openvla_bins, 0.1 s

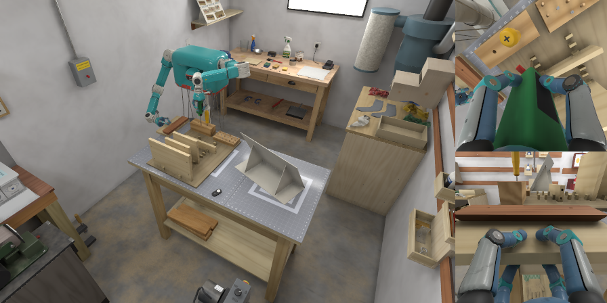R -474 -218 2084, 86 32 -40, -36 93 -3, 22, tips 0 -17 122, 17 0 122, 0 18 123, -18 0 122. L -191 -299 1781, 0 77 64, 94 22 -26, 35, tips 0 23 123, 24 0 122, 0 -25 123, -24 0 122. Base. Camera 2123, 0 -77 -63

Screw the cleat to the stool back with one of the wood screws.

128 128 128 128 128 128 13 128 128 128 128 128 128 128 128 128 128 128 128 142 133 125 128 120 121 40 128 128 128 128 128 128 128 128 128 128 128 128 128 128 128
